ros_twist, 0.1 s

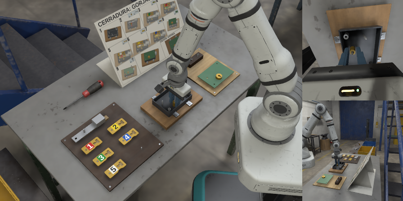R 400 -145 37, 0 0 -100, 77 -64 0, 20. Base. Camera 415 720 1124, 6 -62 -78, -100 -9 0

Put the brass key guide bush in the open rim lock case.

twist: {linear: {x: 0.001, y: 0.000, z: 0.019}, angular: {x: 0.00, y: 0.00, z: 0.00}}
gripper: {position: 0.029}
cmd_vel: {linear: {x: 0.000, y: 0.000}, angular: {z: 0.00}}
